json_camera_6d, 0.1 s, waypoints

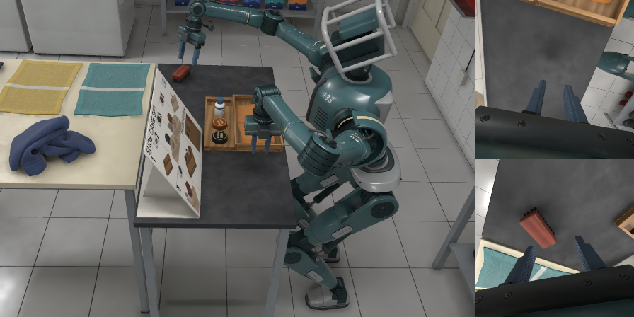R -202 -401 1998, -22 85 48, 75 46 -48, 66. L 72 -31 1579, -6 74 67, 100 1 7, 30. Base. Camera 1162, 6 -74 -67
{"right": {"position": [-0.202, -0.401, 1.998], "rotation": [0.630, -0.255, 0.733, 0.745, 0.463, -0.480], "gripper": 0.066}, "left": {"position": [0.072, -0.031, 1.579], "rotation": [-0.046, -0.675, 0.736, 0.997, 0.012, 0.074], "gripper": 0.030}, "base": [0.000, 0.000, 0.000]}

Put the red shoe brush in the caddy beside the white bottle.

{"right": {"position": [-0.218, -0.418, 2.022], "rotation": [0.618, -0.219, 0.755, 0.746, 0.467, -0.475], "gripper": 0.066}, "left": {"position": [0.071, -0.031, 1.580], "rotation": [-0.039, -0.677, 0.735, 0.998, 0.013, 0.065], "gripper": 0.030}, "base": [0.000, 0.000, 0.000]}
